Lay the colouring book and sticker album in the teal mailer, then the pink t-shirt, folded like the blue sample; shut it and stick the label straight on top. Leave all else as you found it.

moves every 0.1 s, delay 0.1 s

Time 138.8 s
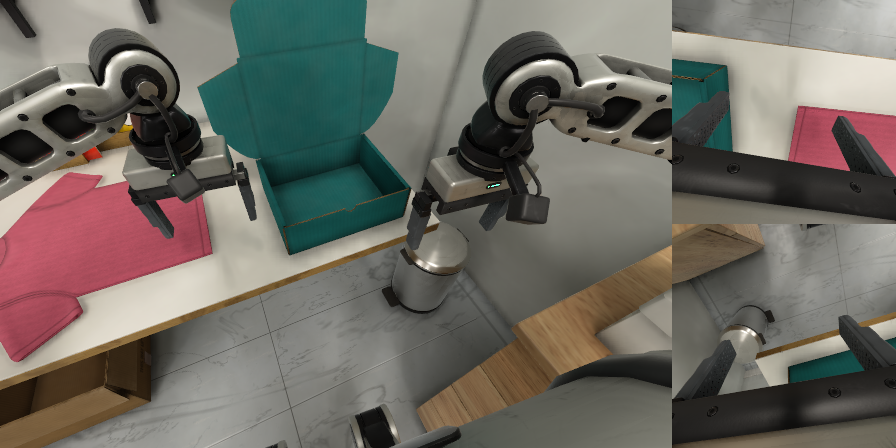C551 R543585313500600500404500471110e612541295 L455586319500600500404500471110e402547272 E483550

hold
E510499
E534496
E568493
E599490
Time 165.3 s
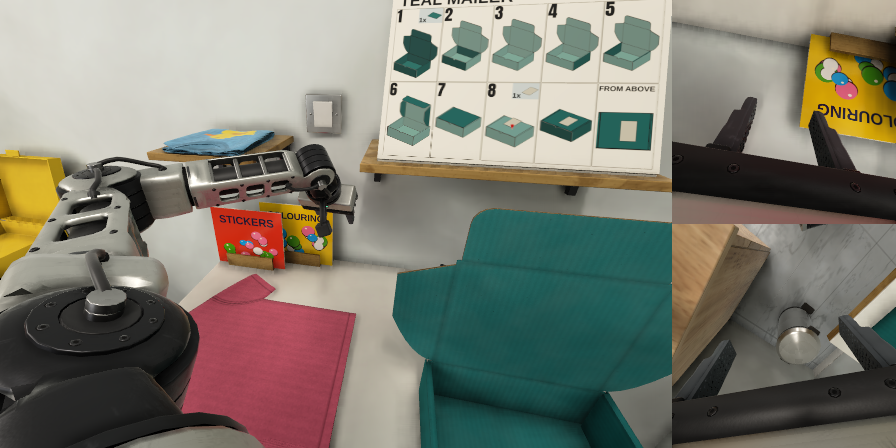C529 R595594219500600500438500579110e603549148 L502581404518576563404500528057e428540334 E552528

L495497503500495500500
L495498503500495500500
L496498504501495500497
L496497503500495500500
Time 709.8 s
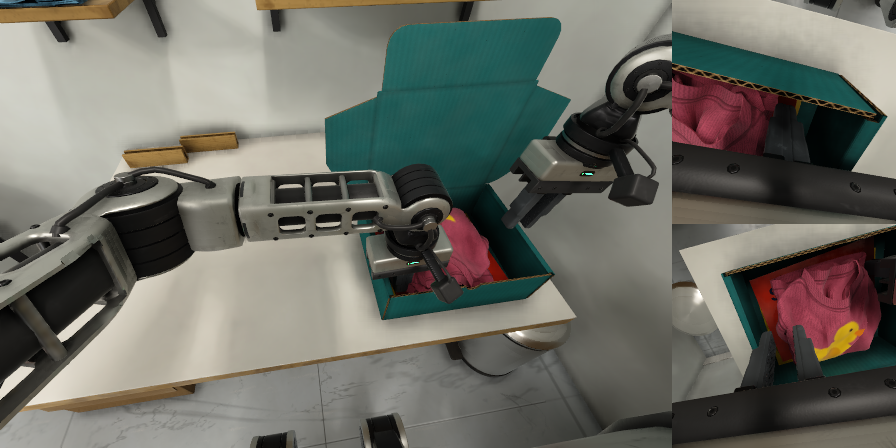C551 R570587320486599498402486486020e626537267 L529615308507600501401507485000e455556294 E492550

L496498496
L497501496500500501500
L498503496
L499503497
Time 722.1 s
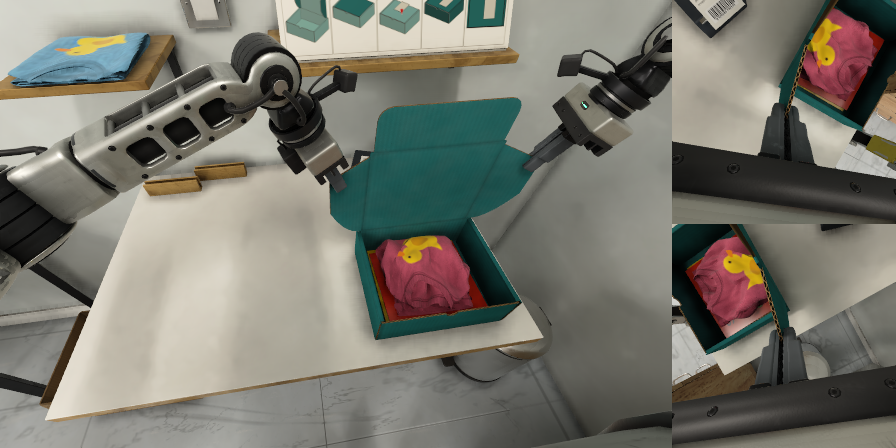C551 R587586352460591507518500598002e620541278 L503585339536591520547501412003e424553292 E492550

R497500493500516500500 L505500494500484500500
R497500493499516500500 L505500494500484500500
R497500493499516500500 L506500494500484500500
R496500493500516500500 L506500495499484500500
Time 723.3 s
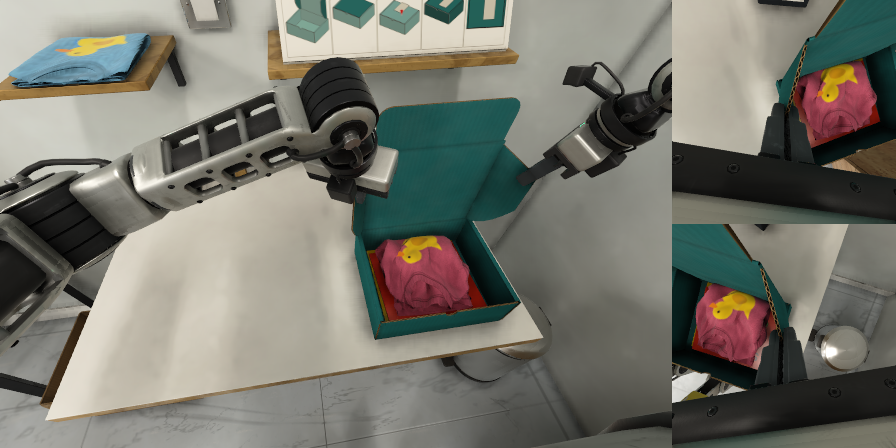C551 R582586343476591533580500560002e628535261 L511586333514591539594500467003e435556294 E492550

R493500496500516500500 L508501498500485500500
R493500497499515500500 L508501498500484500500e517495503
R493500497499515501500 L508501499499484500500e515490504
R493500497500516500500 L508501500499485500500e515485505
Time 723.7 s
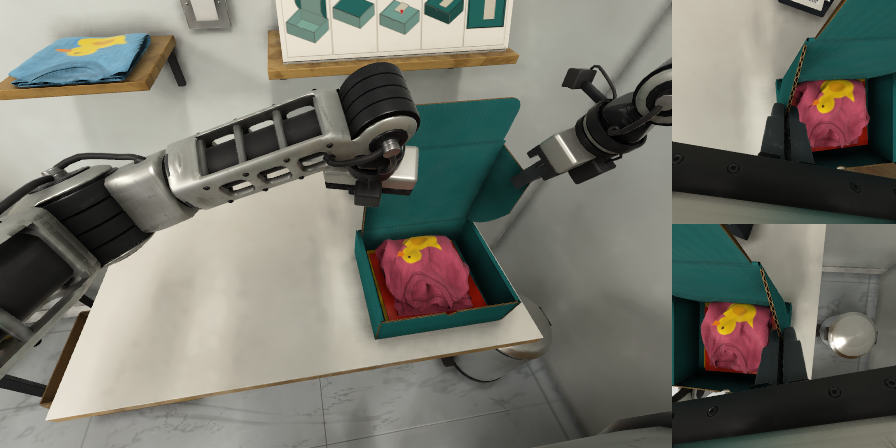C551 R579586342484591538592500540002e628535261 L514586332504591541600500491003e443555295 E492550

R493500498500516500500 L508501500500485500500e515485504
R493500499499516501500 L508501500500485500500e516486503
R493500499499515501500 L507501501500485500500e517485503
R493500499500514500500 L506501501500486500500e514486502
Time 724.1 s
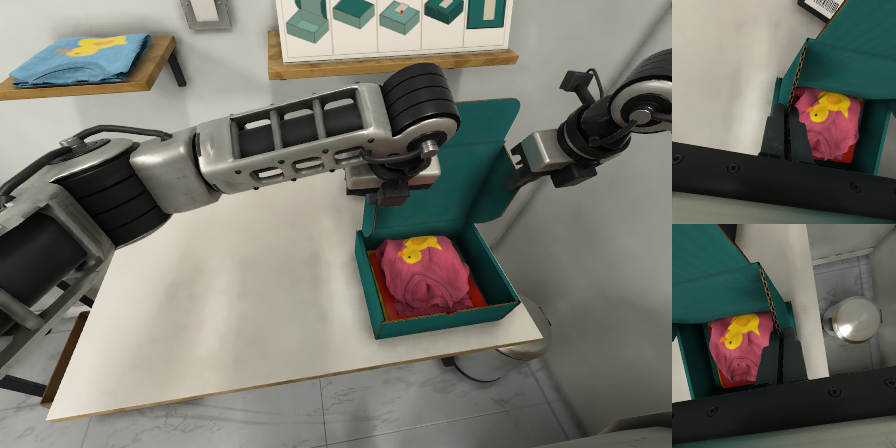C551 R576586341493591540599500516002e627536264 L517586332494591541599500514003e450549297 E492550

R494500500500512500500 L505501501500488500500e511488501
R495500500500509500500 L504501502500491500500e510492500
R497500500500507501500 L503500501500494500500
L502500501500496500500
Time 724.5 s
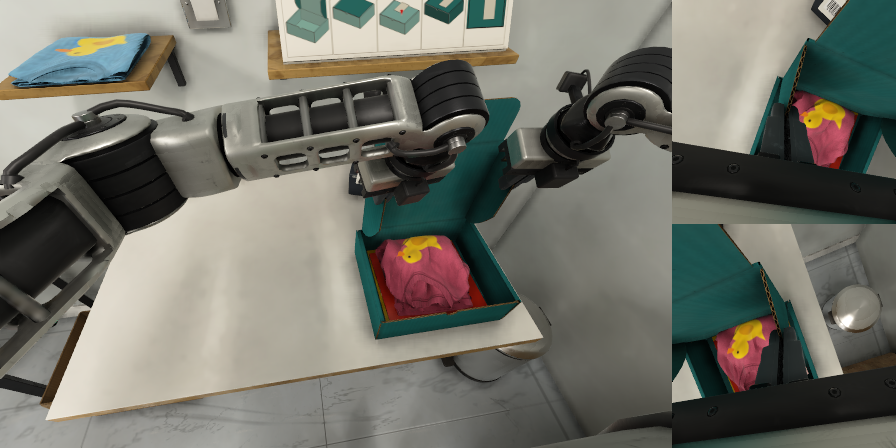C551 R574586341501591541600500500002e625538268 L520586332487591539595500530003e456543297 E492550

hold
R500500500
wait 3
Re499506500
Re498513501
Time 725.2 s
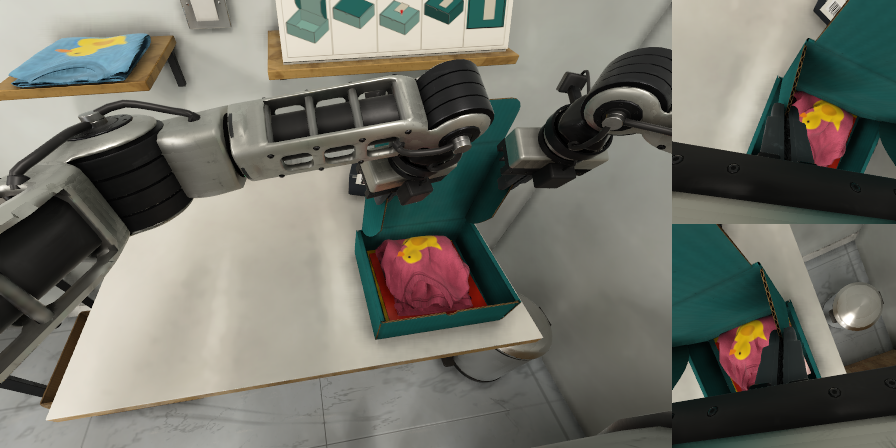C551 R573586341501591541600500498002e625539268 L520586332487591539595500532003e457543297 E492550

Re498513500
Re497518500
Re496519500 L500500500500500500500
Re495520500
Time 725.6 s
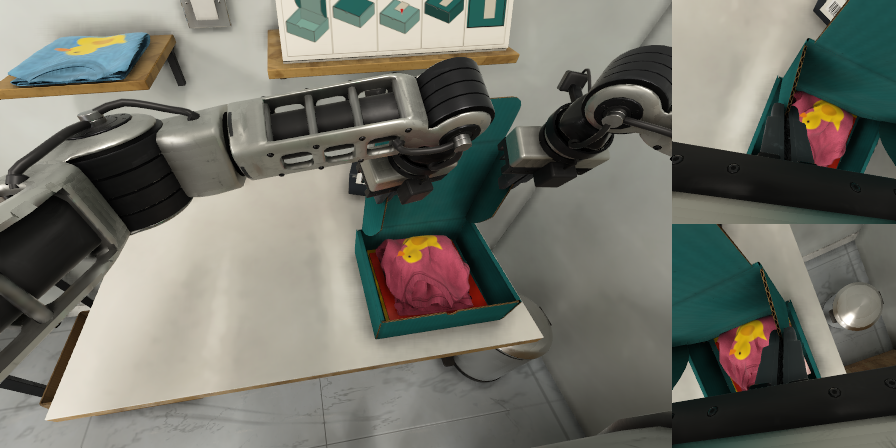C551 R573585341501591541600500498002e624544268 L520585332487591539595500532003e457543297 E492550

Re494520501
Re493522502
Re490525502
Re485535502
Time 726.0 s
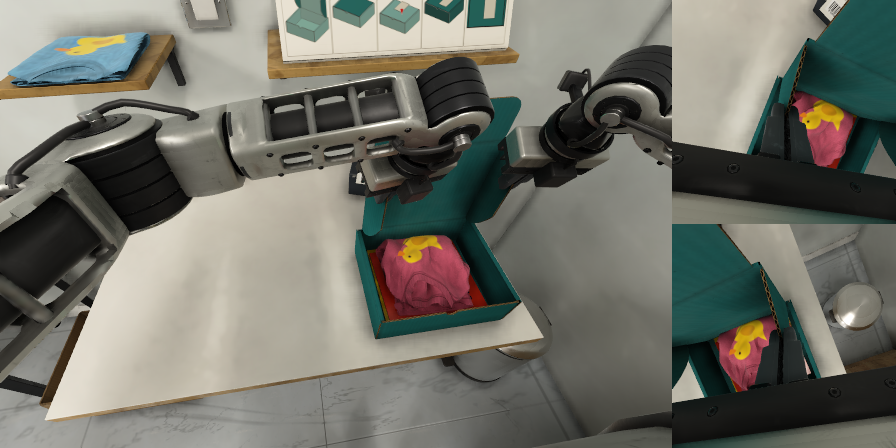C551 R573585341501591541600500498002e623551268 L520585332487591539595500532003e457543297 E492550

Re478549503
Re479539502 L500501500
Re480530503
R500500500500501500500
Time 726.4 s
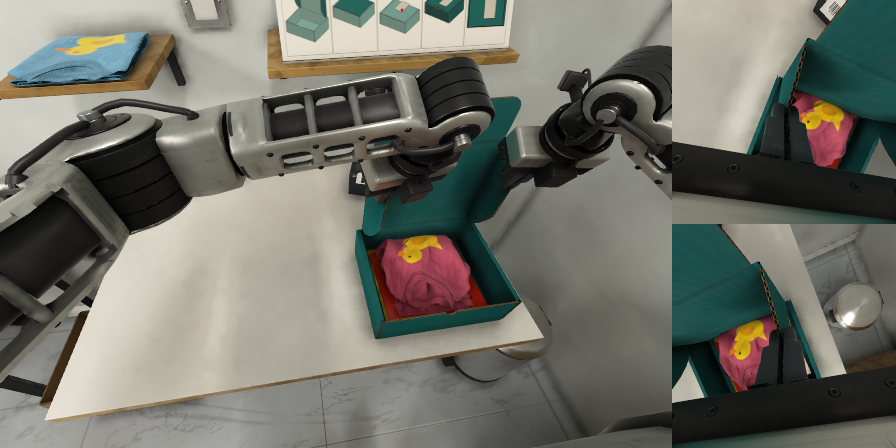C551 R573585341501591541600500498002e614569269 L520585332487591539595500532003e457543297 E492550

Re494507501
hold
hold
hold
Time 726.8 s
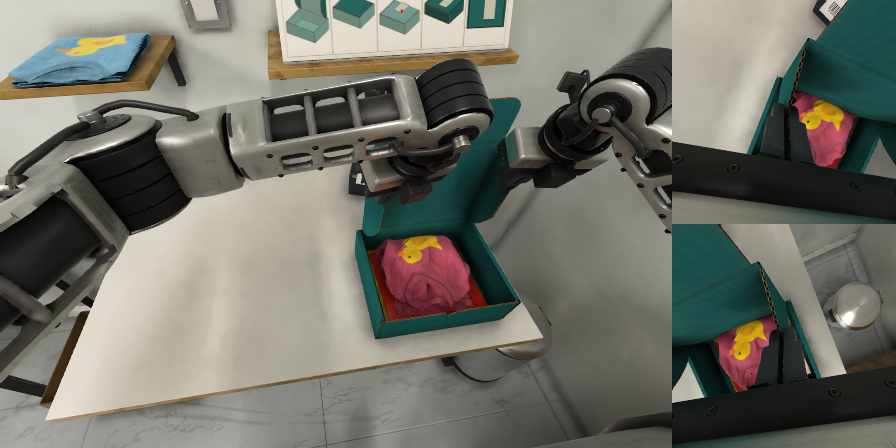C551 R573586341501591541600500498002e612571269 L520586332487591539595500532003e457543297 E492550

R501501498501500501500e506497494 L500502497501500500500
R502503495504499501500e511494486 L501503495503500500500
R503505492506499501500e512497479 L501504492506500501500e499499499
R503505490507500501500e510499474 L501505490508501501500e499496501
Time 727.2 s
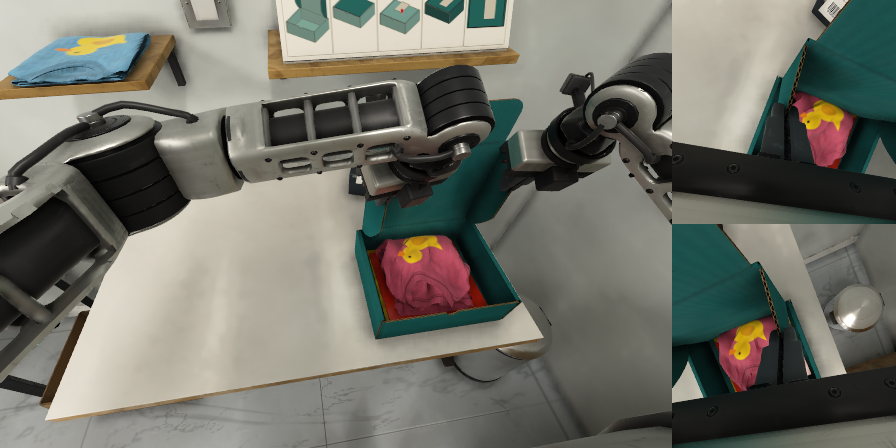C551 R574586340500590544600500499002e615570266 L520586331487590541595499532003e457544297 E492550

R502506489508500502500 L501506489508502501500e499494501
R502507489509499502500 L501507489509501502500e501497500
R503508489509499501500 L501508488509501502500e502499500
R503508489509499501500 L501508488509501502500
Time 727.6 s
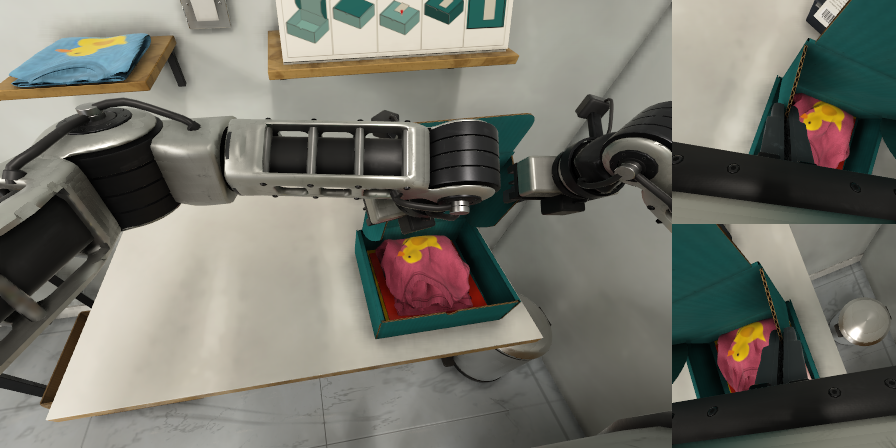C551 R575589335497583556600503501002e618571253 L520589326486583553596497529003e456542297 E492550

R503508489509499501500 L501508489509501502500e508499499
R502509490509499501500 L501509489509501502500e510494499
R502510490508499501500 L501509490509501502500e509495499
R503510490508499501500 L501510490509501502500e510501498
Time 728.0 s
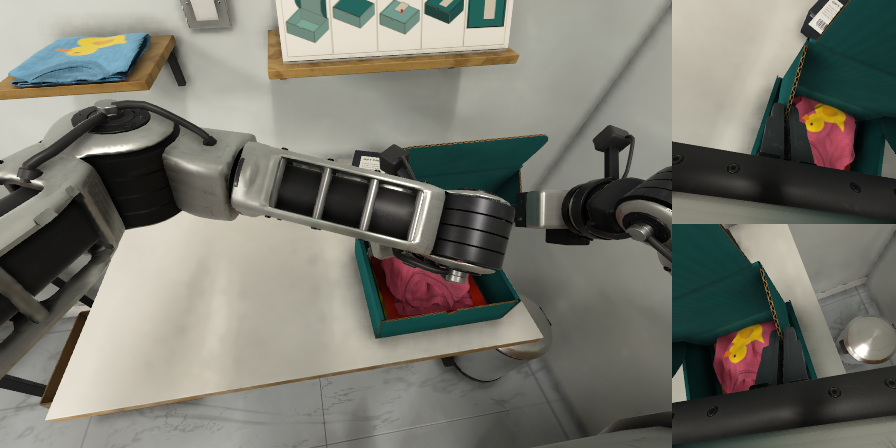C551 R576592330495573568600504504002e616576236 L521592321485574566596496527003e459541297 E492550

R503510490508499501500 L501510490509501502500
R503511490509499501500 L501511490509501502500
R503511490509499501500 L501511491509501502500
R503511491508499501500 L500511491508501502500
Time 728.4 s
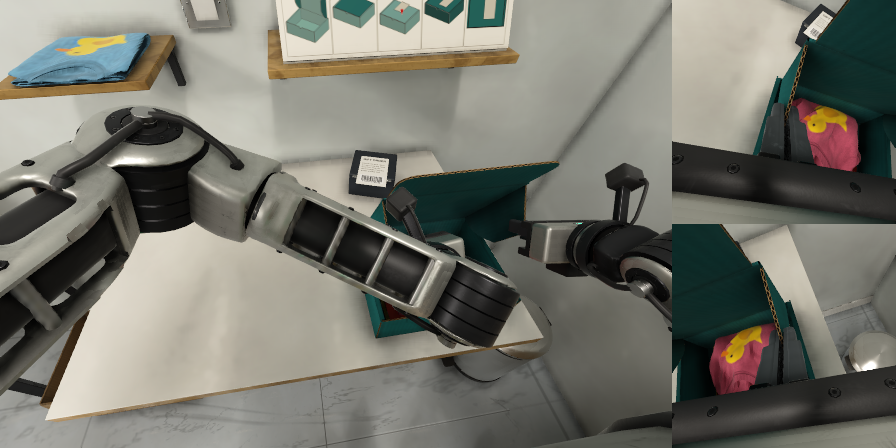C551 R577596326492562578600505507002e609579218 L521596317484562577597495524003e464542296 E492550

R502510492507499501500 L500511492508501502500
R502510493507499501500e483501477 L500510493507501502500
R501508494506500501500e483503482 L500508494505500501500
R501506496503500500500e487503489 L500506496504500501500e504509497
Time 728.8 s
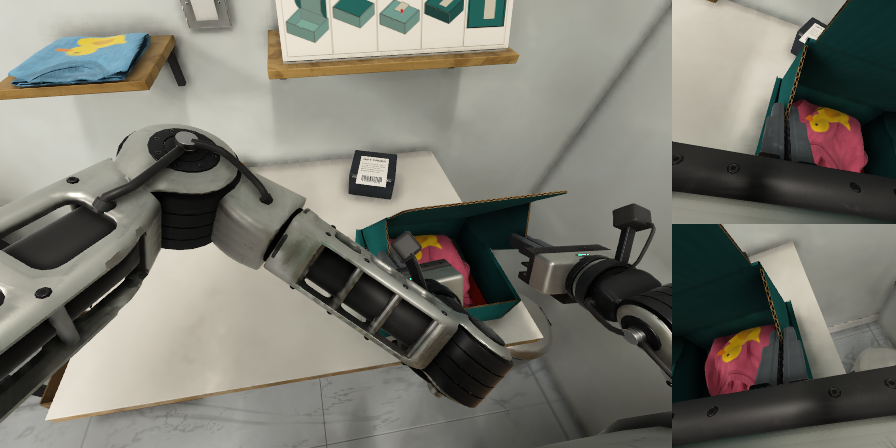C551 R578600322489550586599504510002e602580205 L521600313484551585598496521003e469545294 E492550

R501503498501500500500e493502495
Re498501499
hold
hold
L500501500500500499510
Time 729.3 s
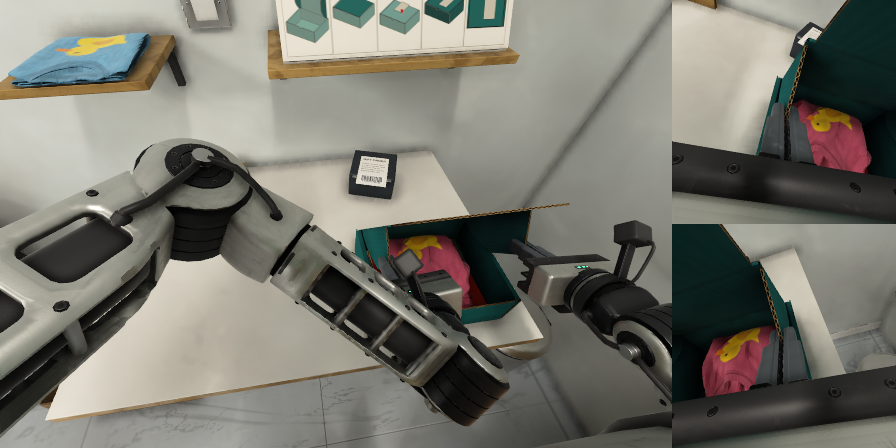C551 R578602321489547588599504510002e598580202 L522602312484547587598496521003e471547293 E492550

hold
hold
hold
L501500500500500500508
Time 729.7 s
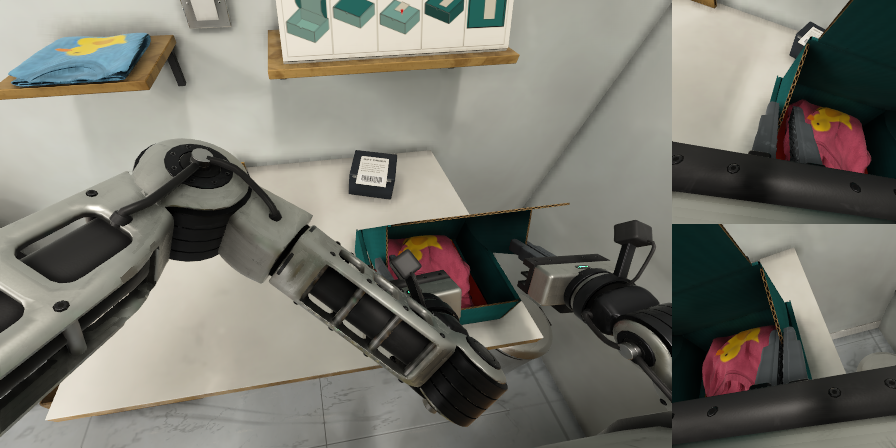C551 R578602321489547588599504510002e598580202 L521602312484547587598495520013e470547293 E492550

hold
hold
hold
L500499498500501500500
L500497496500503500500
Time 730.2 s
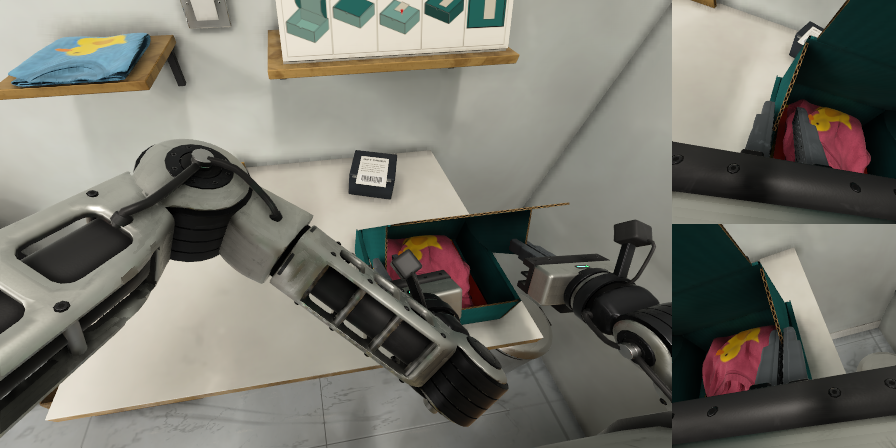C551 R578602321489547588599504510002e598580202 L522602312484547587598495520021e471547293 E492550

L500496494500506500500
L500496493500508500500
L499496493500509500500
L499497492500510500500
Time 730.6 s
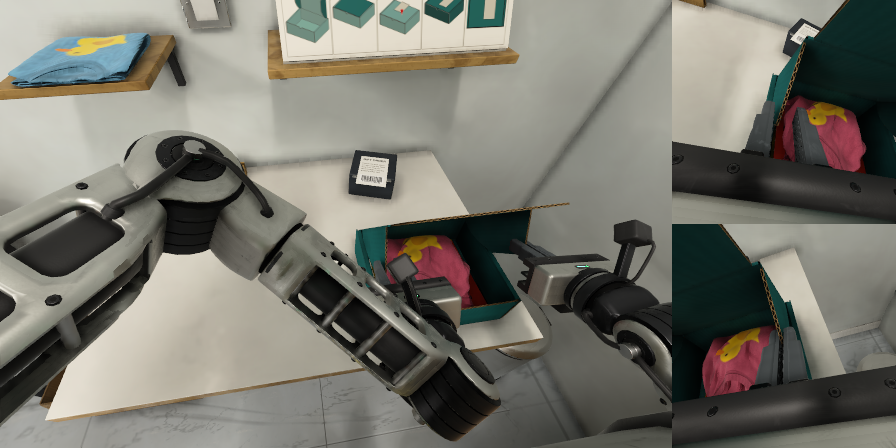C551 R578602321489547588599504510002e598580202 L522601310491547588599495512021e469545294 E492550

L498497492500512500500
L496496493500513501500
L493495494500515500500
L489496494500516500500
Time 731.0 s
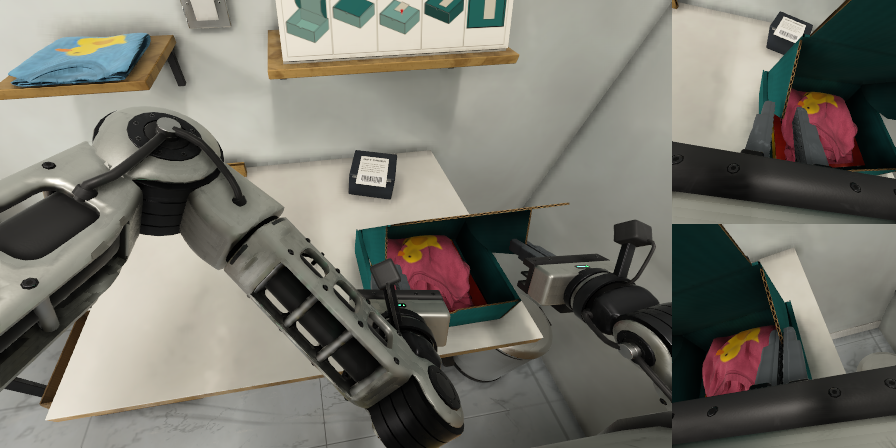C551 R578602321489547588599504510002e598580202 L521599306507547588600496494021e464541296 E492550

L488497494498514500500
L489499495493508499500
L489501496489502499500
L490502497486497499500
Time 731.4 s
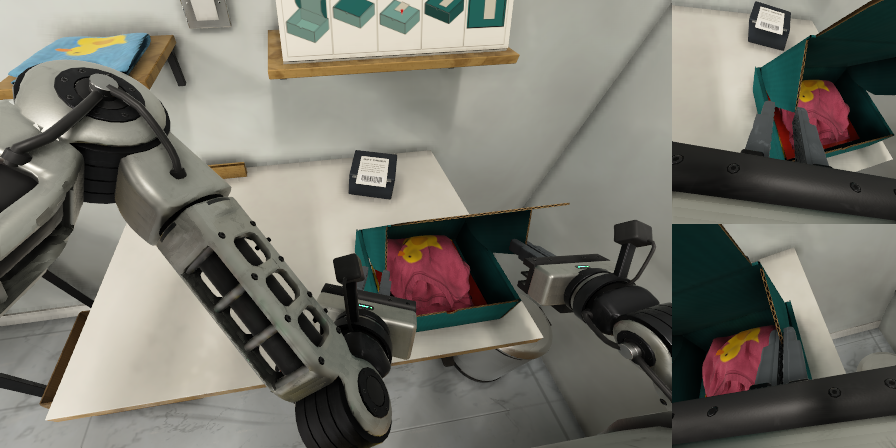C551 R578602321489547588599504510002e598580202 L516598304524551583597494475021e454534298 E492550

L493502497484494499500e481496501
L496502497483493498500e483495501
L498500496483494497500
L500498496483495496500
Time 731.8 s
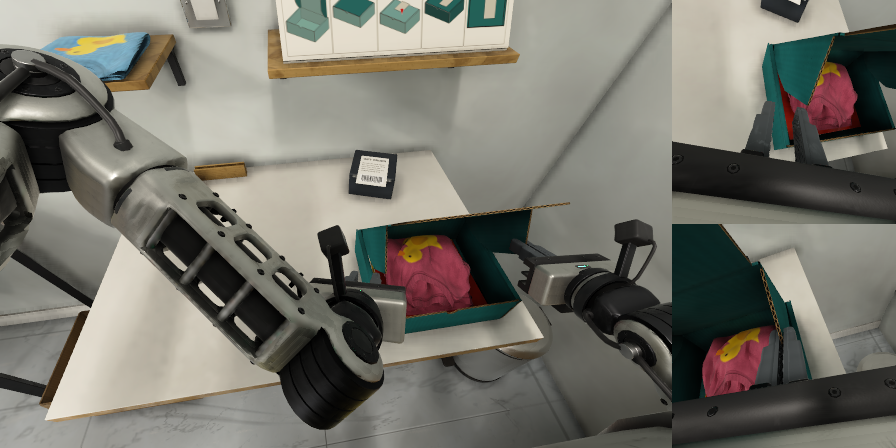C551 R578601321489547588599504510002e598580202 L512598302520568570598487484021e445532299 E492550

L501497496483496495500
L501496496484496494500
L502496495484497494500
L502496496484497493500
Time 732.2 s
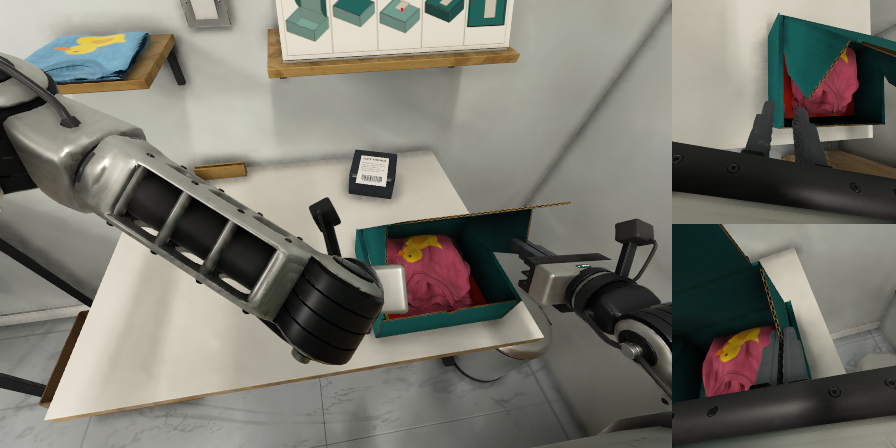C551 R578601321489547588599504510002e598580202 L512597300522583552597477496021e436532298 E492550

L502495497484497492500e479500496
L501495497484498491500
L501494497485499491500
L501494497485498490500
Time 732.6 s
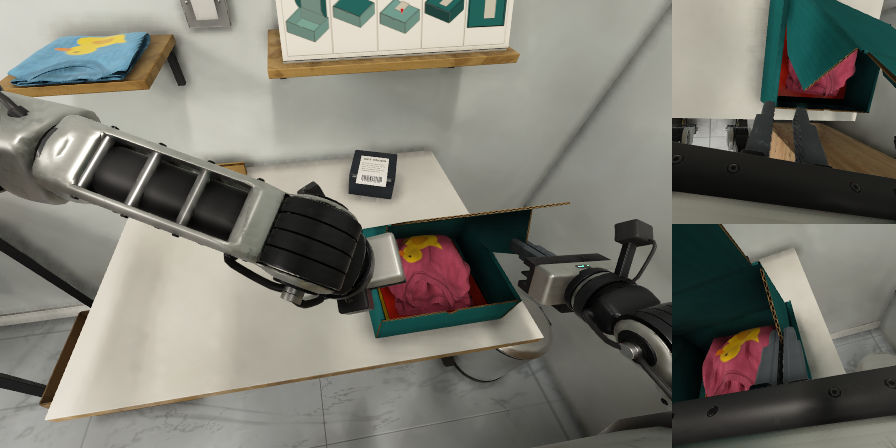C551 R578602321489547588599504510002e598580202 L513595299531590531594465507021e427533296 E492550

L502494498485498489500
L502494499486499489500
L501494499487499489500
L501494500487498488500
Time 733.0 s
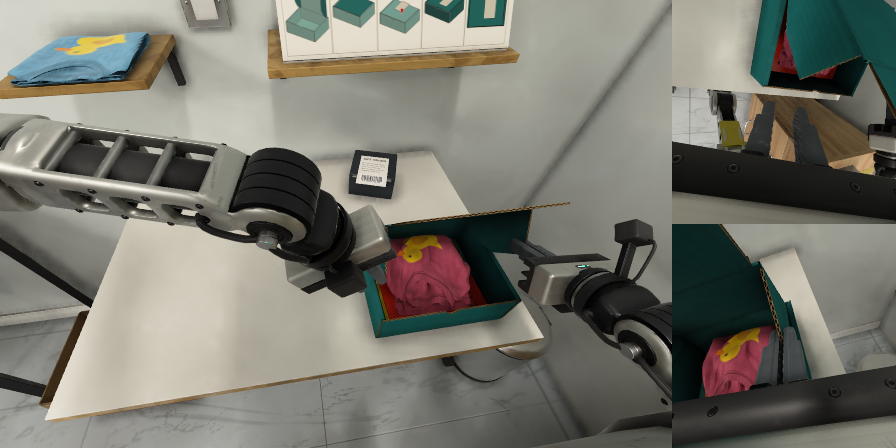C551 R578601321489547588599504510002e598580202 L514591298547588510586452520021e415539291 E492550

L501494500487498487500
L501494501488497487500
L501494501488497487500
L501495502489497486500
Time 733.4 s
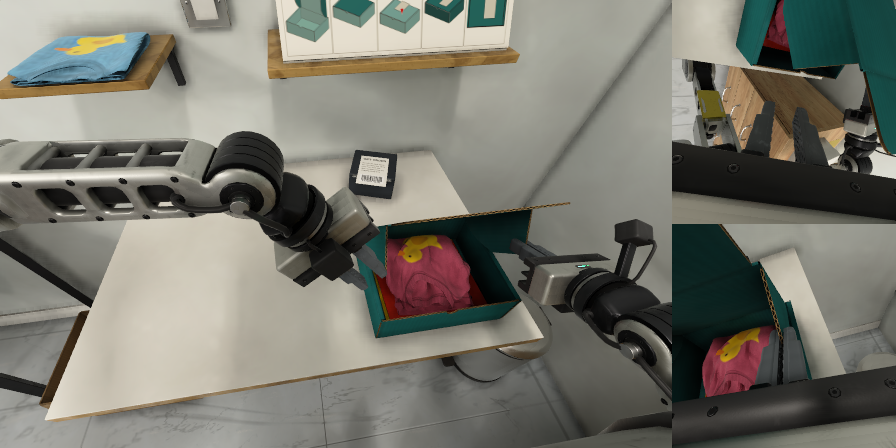C551 R578601321489547588599504510002e598580202 L514589298561579497576443531021e410544288 E492550

L501495502489497486500
L501494502490497486500
L501494503490496485500
L500494503490496485500
